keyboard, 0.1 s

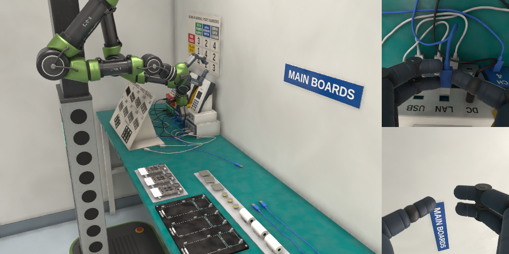R 67 294 1371, 91 -20 36, -18 -98 -7, 21, tips 0 -20 129, 12 18 131, -12 19 131. L -46 663 1745, 7 100 4, -38 -1 93, 9, tips 0 15 129, 12 -12 131, -12 -12 131. Base. Camera 1557, 0 38 93, 100 0 0

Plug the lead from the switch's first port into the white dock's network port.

L> d2 k1 x9
